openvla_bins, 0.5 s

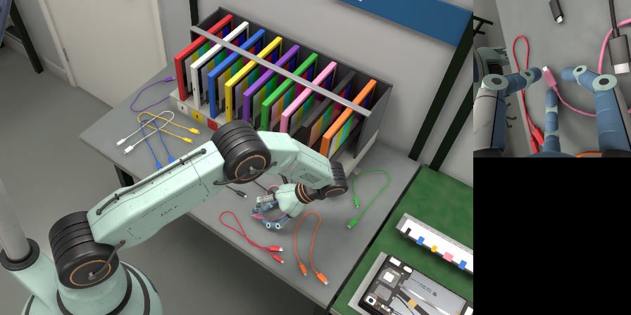R 76 162 1377, -67 42 61, 74 42 52, 31, tips 0 -24 146, 20 11 146, -20 11 146. Base. Camera 1205, -1 -62 -79

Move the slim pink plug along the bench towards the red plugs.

128 118 115 128 128 128 62 128 128 128 127 127 128 128 128 129 128 128 128
